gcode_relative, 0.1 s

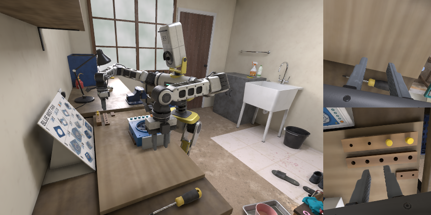R 409 -352 118, 0 0 -100, -39 -92 0, 25. L 567 241 151, 1 0 -100, -86 50 -1, 37. Base. Camera 990 535 514, -77 -53 -36, -58 82 3

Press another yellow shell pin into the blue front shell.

T1 G91 G1 X6.3 Y-13.4 Z-1.7 A0.2 B0.1 C0.2 S25.2
